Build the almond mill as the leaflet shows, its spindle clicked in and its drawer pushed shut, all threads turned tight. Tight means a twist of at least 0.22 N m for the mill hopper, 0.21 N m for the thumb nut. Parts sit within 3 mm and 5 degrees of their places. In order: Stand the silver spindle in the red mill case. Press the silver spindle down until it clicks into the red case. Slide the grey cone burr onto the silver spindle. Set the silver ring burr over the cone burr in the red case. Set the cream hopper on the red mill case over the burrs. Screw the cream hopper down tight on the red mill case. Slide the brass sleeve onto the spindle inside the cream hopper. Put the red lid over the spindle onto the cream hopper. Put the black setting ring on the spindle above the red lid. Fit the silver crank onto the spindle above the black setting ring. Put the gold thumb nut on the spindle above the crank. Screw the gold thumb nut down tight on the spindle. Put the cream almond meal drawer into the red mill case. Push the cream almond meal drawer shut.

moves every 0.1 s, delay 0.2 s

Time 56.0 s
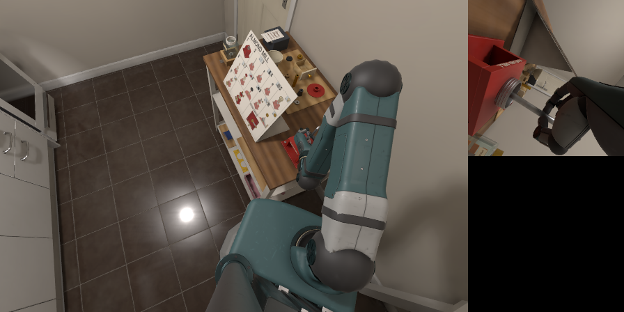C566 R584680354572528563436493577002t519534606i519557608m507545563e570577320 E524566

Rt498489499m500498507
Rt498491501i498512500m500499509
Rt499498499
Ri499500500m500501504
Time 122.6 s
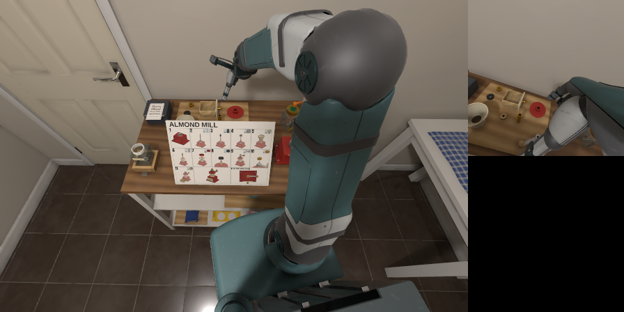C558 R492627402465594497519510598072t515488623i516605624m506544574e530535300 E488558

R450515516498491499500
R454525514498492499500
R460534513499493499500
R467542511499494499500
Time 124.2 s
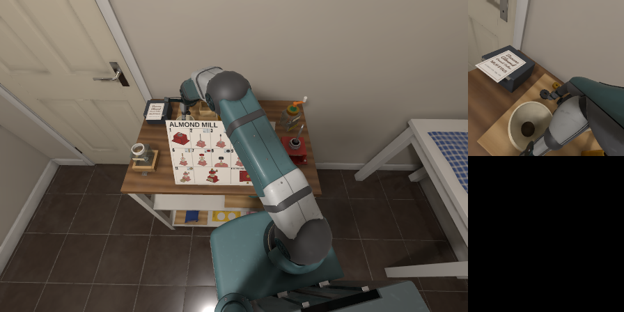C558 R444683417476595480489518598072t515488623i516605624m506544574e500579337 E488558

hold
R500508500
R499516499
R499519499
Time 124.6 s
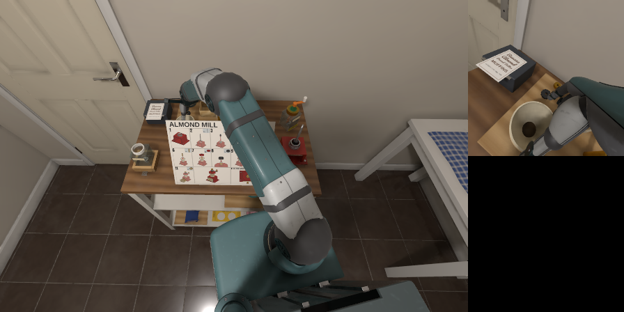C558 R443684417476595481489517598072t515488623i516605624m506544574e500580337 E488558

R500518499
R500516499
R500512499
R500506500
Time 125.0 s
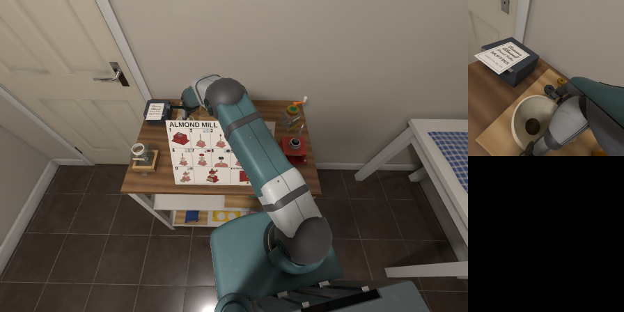C558 R443692417476595481489517598072t515488623i516605624m506544574e498585339 E488558

hold
Ri499500500
hold
Rt500510501i500496501
hold
Rt500505501i500496501
R500500500t500504502i500493502
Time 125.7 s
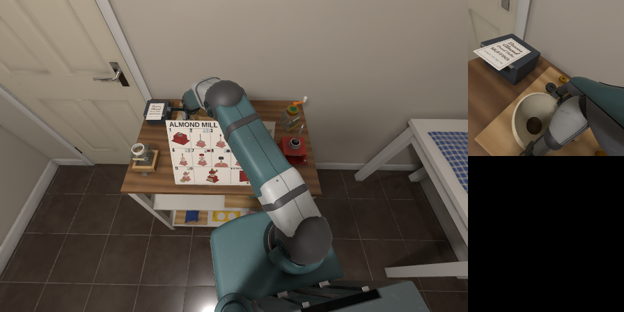C558 R443694417476595481489517598068t515491624i515604624m506544574e498586339 E488558

Rt500507502i500488503m500500497
Rt500510502
Rt500512502m500500497
Rt500511502m500500497
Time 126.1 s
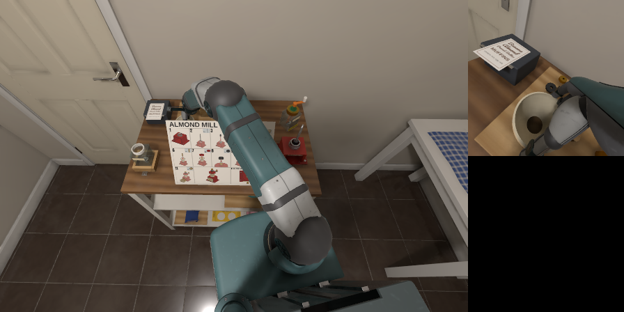C558 R443694417476595481489517598066t515492624i515601625m506544573e498586339 E488558

R501498500m500500497
R503491500m500500497
R506483500
R513476499500502500500i500493502m500500497
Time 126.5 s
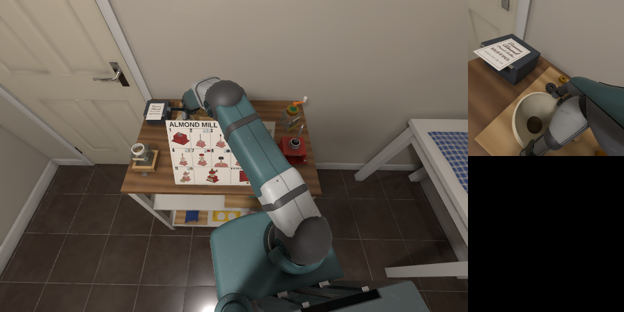C558 R443694417476595481489517598065t515492624i515600625m507544569e498586339 E488558

R521471500500503500500
R530467500500504500500
R536465500499505500500t501511502i499491502m500500497
R540465500499506500500
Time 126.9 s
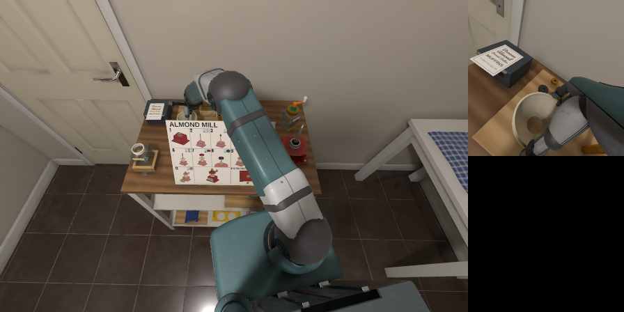C558 R450682417475595482492517598066t515492624i515602625m507544566e504573336 E488558

R541466500500506500500
R542466500500506500500
R542465500499507500500
R542465500499507500500
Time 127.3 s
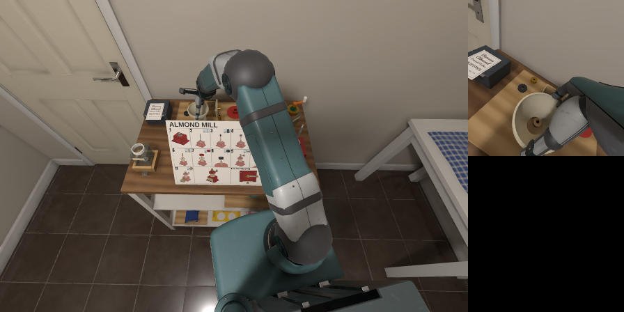C558 R465669416474595484500517599066t515492624i514601625m507544563e511563332 E488558

R542466500499506499500
R541466500500506499500
R541466500500507500500
R542466500500508500500
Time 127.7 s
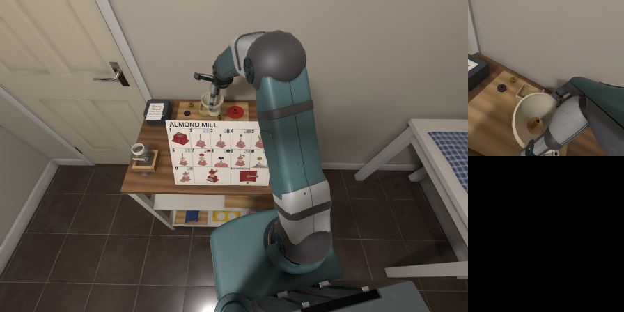C558 R485652416472595487512517598065t515492624i514601625m507544563e523549323 E488558

R543466500499508500500
R545469497499508499500
R546474493500508499500
R548480487500508500500
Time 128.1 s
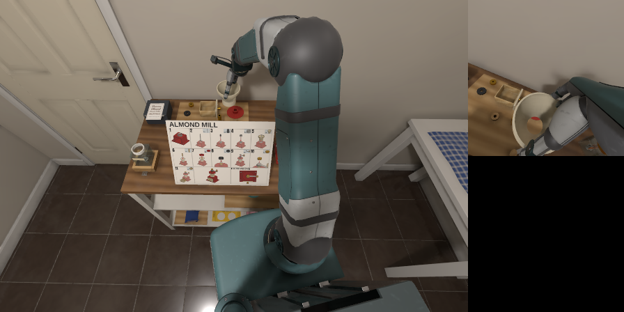C558 R501639416471595490522517596065t515492624i514601625m507544563e529544317 E488558

R549485483500509500500
R549491479500509500500
R549496476499509499500
R549499474499509499500
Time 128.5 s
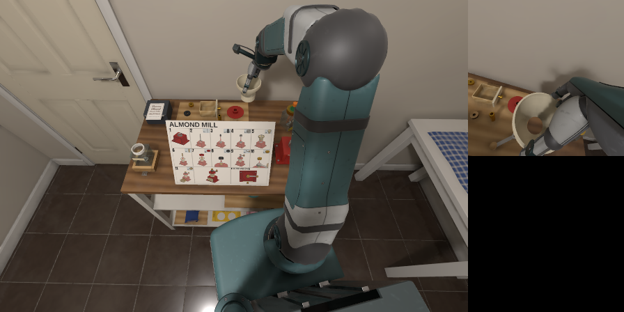C558 R521630411469595494534517592065t515492624i514601625m507544563e536537307 E488558

R549500474500510500500t499511502i501492502m500501499
R549500474500511500500
R548500473499511500500
R549501473499511500500
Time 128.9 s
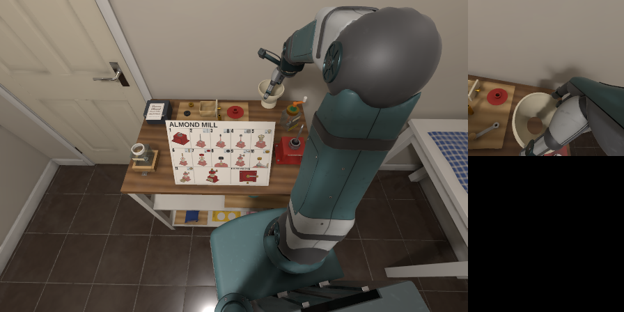C558 R544629399469595499549517585066t515492624i515601625m507544563e542532294 E488558

R549503474500511499500
R547510475500511499500
R542520477500511500500
R529535485499507500500
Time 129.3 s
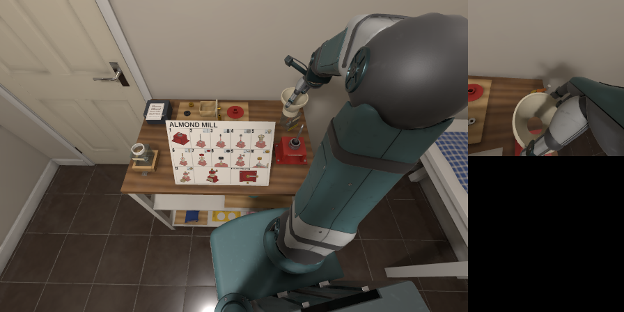C558 R563630387469595504563517576066t514492624i515601625m507545562e544531288 E488558

R515546493499503500500
R506549498t502511502
R503546499
R502540499
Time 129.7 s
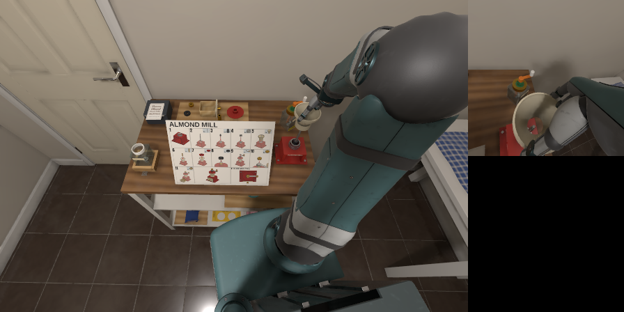C558 R573646382469595506570518569066t514492624i515601625m507545562e549534296 E488558

R501534499
R501529500
R500523500
R500513499
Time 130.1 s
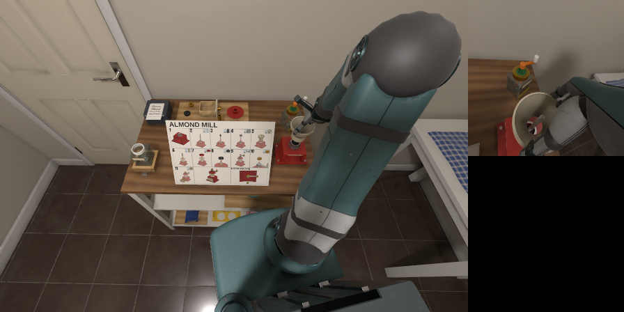C558 R573663382470595506570518569066t516492624i515601625m507545562e554539308 E488558

hold
hold
hold
R501500501501502501500
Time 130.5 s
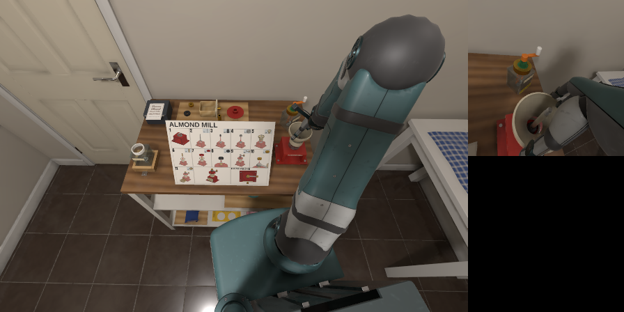C558 R573668382470595506570518570066t516492624i515601625m507545562e555541310 E488558

R501502501501503501500
R501506500
R500509500
R500509500
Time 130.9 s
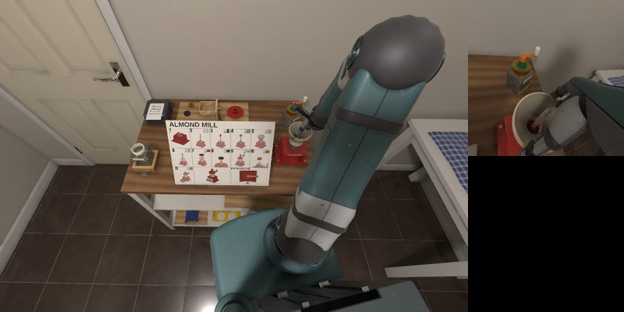C558 R574669382469595508571518568066t516492624i515601625m507545562e555541311 E488558

R500507500
R500506500
R500505500
R500503500
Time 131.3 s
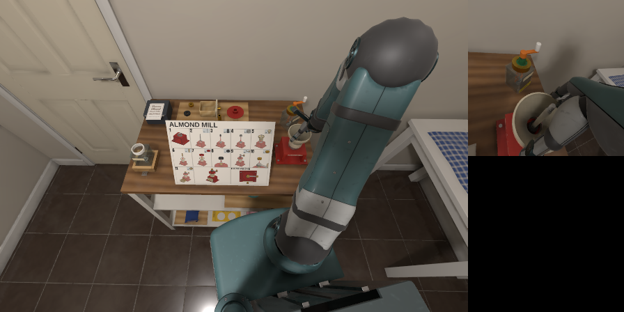C558 R574673382469595508571518568066t516492624i515601625m507545562e556543314 E488558

hold
Rt499512503i500493502
hold
Rt499509502i500494502
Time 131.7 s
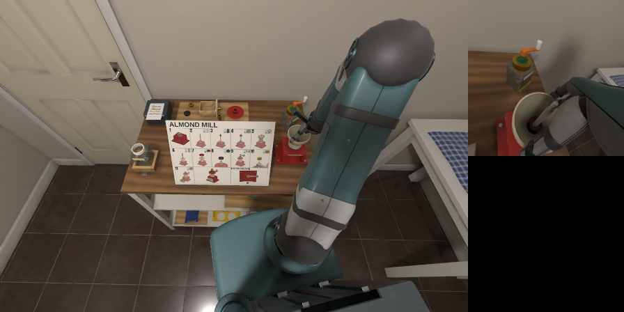C558 R574674382469595508571518568066t516492624i515601625m507545562e556544315 E488558

Rt500503501i500497501
Rt500499500i500499500
Rt500498499i500501499
Rt500497499i500503499
Rt500497499i500504499m500499505
Rm500499506
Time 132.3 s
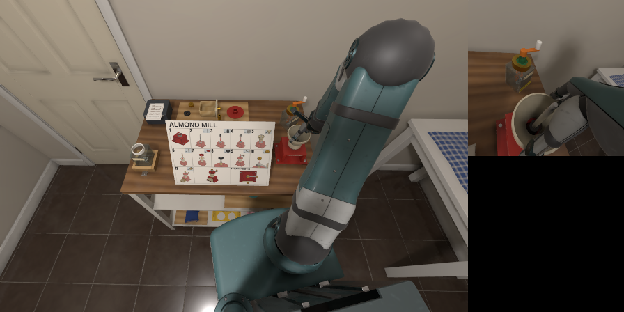C558 R574674382469595508571518568070t516488623i515603625m507545562e556544314 E488558

Rt500501500m500500506
Rm500500506
Rm500500506
R500498500
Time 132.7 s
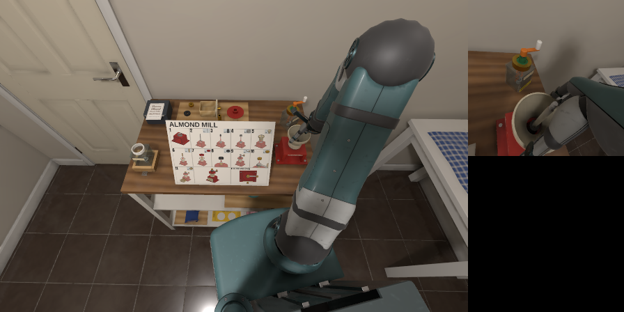C558 R574674382469595508571518568073t515487623i515606624m507544568e556544314 E488558

R500494500
R500489500m500500501
R500483500i500501500
R500477500
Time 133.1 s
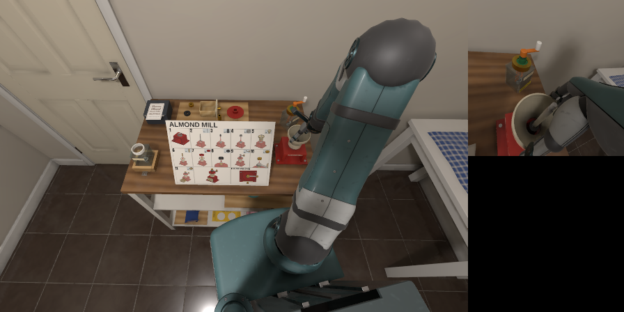C558 R574672382469595508571518568072t515488623i515605624m507544573e556542313 E488558

R500472500
R500469500
R500470500
R499474500i500499500
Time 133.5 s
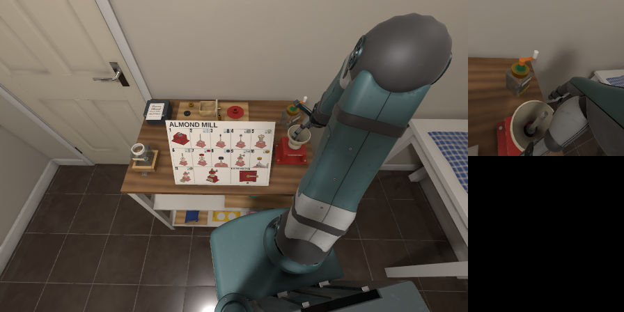C558 R574663382469595508571518568072t515488623i515606624m507544574e553538307 E488558

R499484500
hold
hold
hold
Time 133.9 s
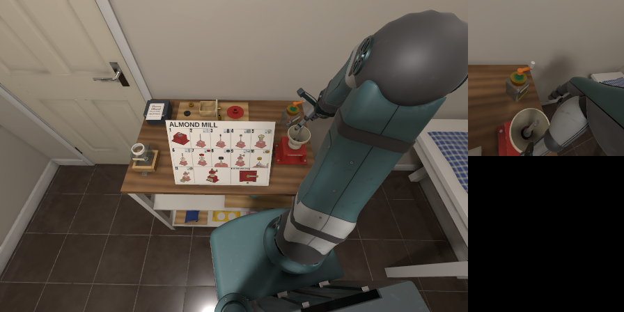C558 R574652382469595508571518568071t515488623i515605624m507544574e550535299 E488558

R500500500
hold
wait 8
R496503502496491497500t500513502i500488502
R491507504492482494500t500518502i500482502
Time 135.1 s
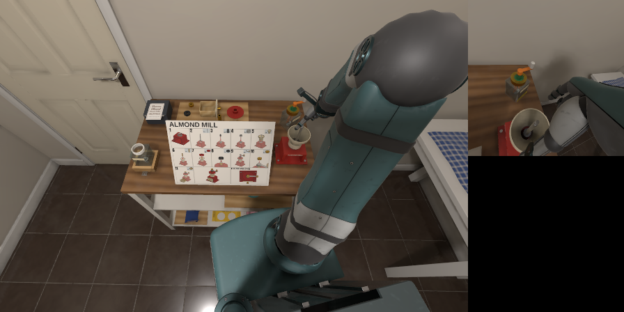C558 R574652382469595508571518568071t515488623i515605624m507544574e550535299 E488558

R490508505491479493500i500483501
R491507505492478493500t500512500i500487500
R491506504492477493500t500511500i500488500
R491506503492476493500t500513500i500487500
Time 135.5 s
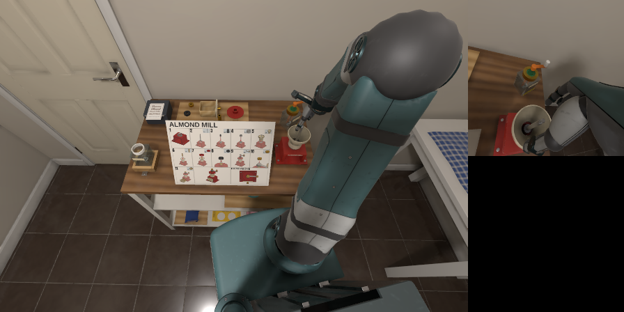C558 R571656383479597488550521584044t515506625i515586625m507544574e551537304 E488558

R491506503492477494500t500512500i500488500
R492506503492477494500t500510500i500488500
R492506503492476494500t500509500i500490500
R492506502492476495500t500509500i500495500
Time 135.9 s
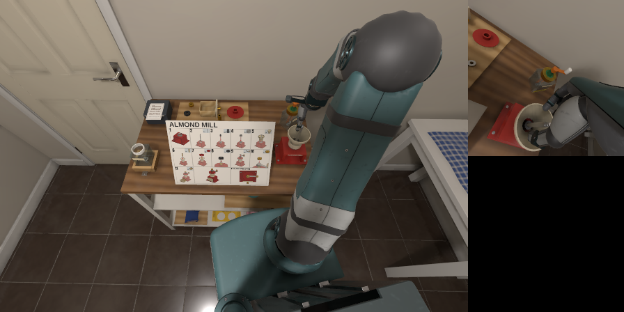C558 R568658384494596473524528593025t515518625i515573625m507544574e550538307 E488558

R492506502492477495500t500500499
R492506502493477496500t500504499i500493499m500500499
R492506501493476496500t500501500i500498500m500500501
R493506501493476496500t500507499i500495499m500500499
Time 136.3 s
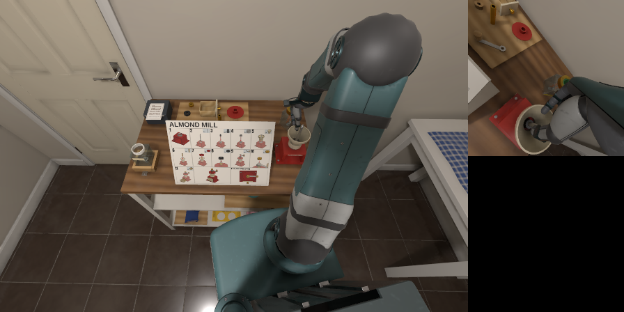C558 R566660384513592463493538592015t515525624i515566625m507544574e550541313 E488558

R493507501493476497500t500503500i500502500m500500501
R493507501493476497500i500499500
R493507501494476497500t500504499i500495499m500500498
R493507500494475498500t500501500i500499500m499500500
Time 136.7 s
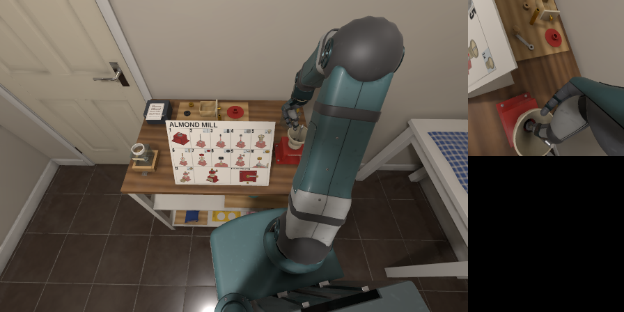C558 R563663384532587462463549579009t515529624i516562625m507544574e549544318 E488558

R494508500494475498500t500500501i500503501
R494509499493476499500
R495510499493476499500m500500501
R496511499494477500500
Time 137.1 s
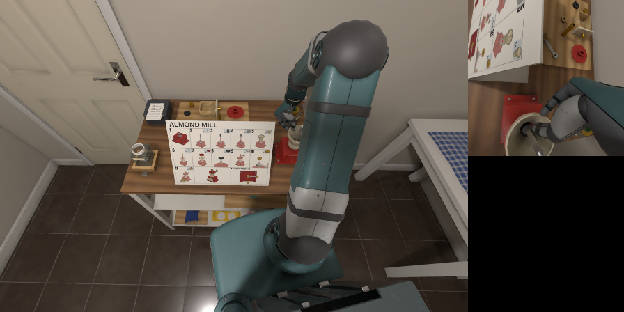C558 R561666385548582469438556555008t515530624i516562625m506544574e547547322 E488558

R498513499496483500500
R500514498497489500500
R503512498
R504510498
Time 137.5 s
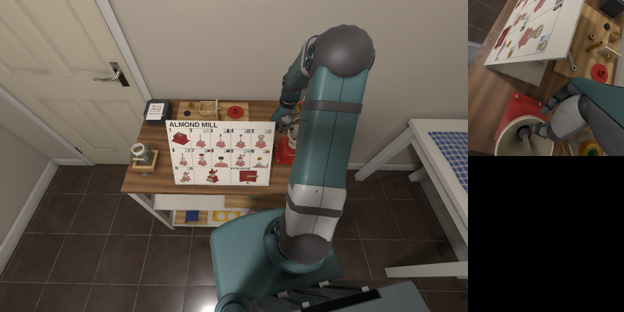C558 R560672385556580479425560528009t515530625i516564626m506544574e546552327 E488558

R503506499500501500500
hold
hold
hold
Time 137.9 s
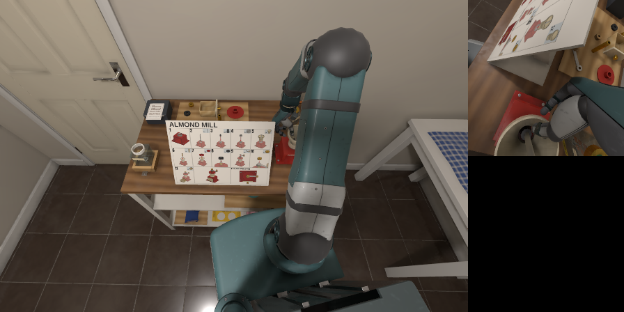C558 R561675384556580479425560528009t515530625i516564626m506544574e547553329 E488558

Rt500507500i500494500
hold
Rt500507500i501493500
Rt500506500i501493500
Rt500506500i501493500
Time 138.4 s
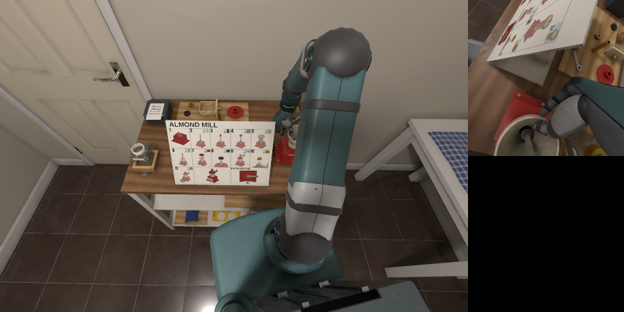C558 R561675384556580479425560528000t515536625i516558626m506544574e547553329 E488558

Rt500503499
R501501502500504500500t500506498i500494498m500500499
R502502505500511500500t501511495i502490495m500500497
R504502510500520500500t501516494i502487494
